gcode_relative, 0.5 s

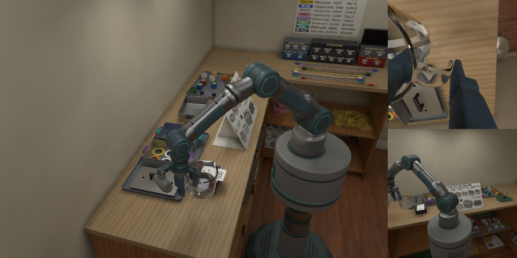R 489 470 177, 0 -1 -100, 44 90 -1, 52. Base. Camera 134 1301 1116, 27 -77 -58, -95 -31 -3

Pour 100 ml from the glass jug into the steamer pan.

G91 G1 X45.4 Y-88.5 Z13.4 A0.2 B0.5 C3.0 S42.6
